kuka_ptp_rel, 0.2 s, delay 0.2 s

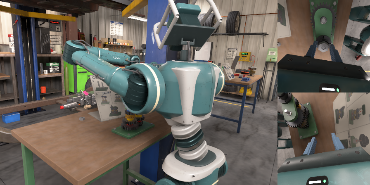R joints 97 54 -95 100 -58 68 -55, 460 -147 1018, -5 57 -82, 100 9 1, 51. L joints 113 24 -96 120 -70 82 1, 320 38 1037, 0 0 -100, -100 4 0, 42. Torso joints 391. Base. Camera -451 655 1305, 74 -64 -22, -65 -76 4

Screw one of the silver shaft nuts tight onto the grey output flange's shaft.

R: PTP_REL {A1 0.03, A2 0.05, A3 0.01, A4 0.07, A5 0.00, A6 0.01, A7 0.03}
L: PTP_REL {A1 3.07, A2 -0.54, A3 -2.94, A4 0.03, A5 1.91, A6 -2.65, A7 22.11}
